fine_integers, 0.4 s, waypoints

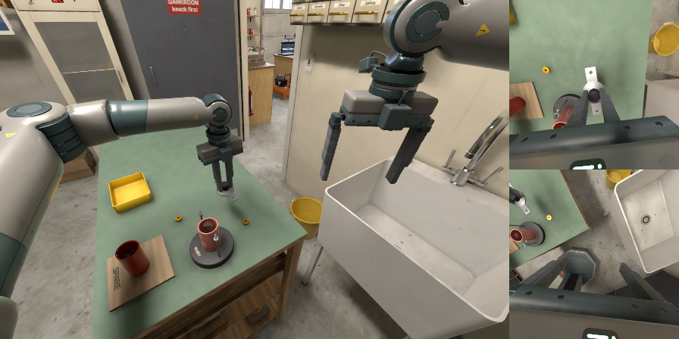R 488 -188 1180, 0 0 -100, 0 -100 0, 128. L 641 142 995, -1 0 -100, 63 -78 -1, 27. Base. Camera 143 6 1441, 80 6 -60, 7 -100 0
48792,-18839,118035,31415,-8,-31,12800,64136,14236,99505,-29594,-10471,209,2656,0,0,0

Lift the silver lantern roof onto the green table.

48789,-18796,118023,31420,-8,-27,12800,67164,13950,90505,-29541,-10656,68,1865,9,0,-7
